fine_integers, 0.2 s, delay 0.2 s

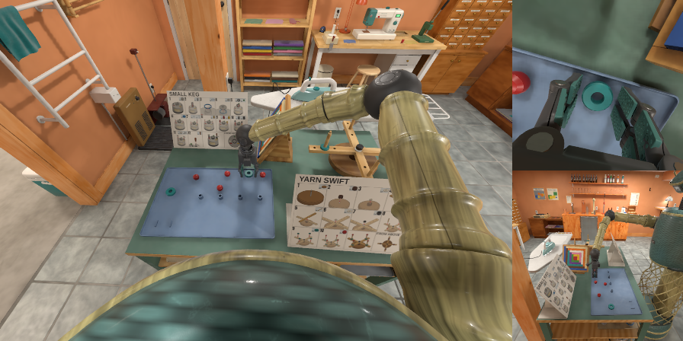R 733 76 827, 0 -1 -100, 3 -100 1, 54. Base. Head 3 50. Camera 127 4 1564, 64 4 -77, 6 -100 0
73304,7571,82685,31312,535,21,5412,0,0,0,573,8749

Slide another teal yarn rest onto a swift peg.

73303,7556,82691,31317,533,32,3208,0,0,-3,579,8746
